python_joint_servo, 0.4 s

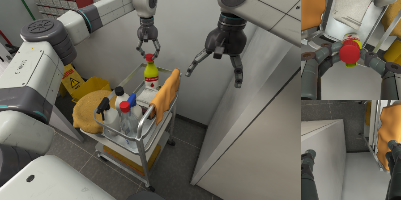R joints 102 11 -73 93 98 -108 -6, 514 48 1173, 0 0 -100, 0 100 0, 126, tips 0 -75 146, 12 74 147, -12 74 147. L joints 107 43 -98 53 -82 95 121, 671 370 1087, -1 -1 -100, -36 93 -1, 27, tips 0 22 145, 12 -22 146, -12 -23 146. Torso joints 278. Camera 120 42 1454, 57 35 -74, 48 -88 -5
right.servo_j([1.776, 0.197, -1.269, 1.630, 1.704, -1.886, -0.099])
right.gripper.move(0.126)
right.move_thumb(0.000, -0.075, 0.146)
right.move_index(0.012, 0.074, 0.147)
right.move_middle(-0.012, 0.074, 0.147)
left.servo_j([1.861, 0.746, -1.716, 0.921, -1.440, 1.654, 2.105])
left.gripper.move(0.027)
left.move_thumb(0.000, 0.022, 0.145)
left.move_index(0.012, -0.022, 0.146)
left.move_middle(-0.012, -0.023, 0.146)
torso.move(0.278)

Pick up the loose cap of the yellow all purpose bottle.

right.servo_j([1.776, 0.197, -1.269, 1.632, 1.704, -1.886, -0.097])
left.servo_j([1.812, 0.586, -1.722, 0.576, -1.439, 1.634, 2.565])
left.gripper.move(0.013)
left.move_thumb(0.000, -0.009, 0.130)
left.move_index(0.012, 0.003, 0.136)
left.move_middle(-0.012, 0.003, 0.135)
